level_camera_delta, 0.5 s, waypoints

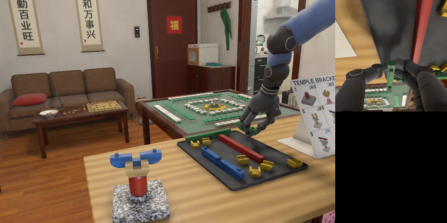R 327 356 939, -12 92 37, -97 -4 -22, 14, tips 0 -19 175, 15 18 177, -15 18 177. Base. Camera 430, -1 27 96, 100 4 0

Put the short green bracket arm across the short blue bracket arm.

R460453460503499504486t500516493i500487495m500486495 B500500500
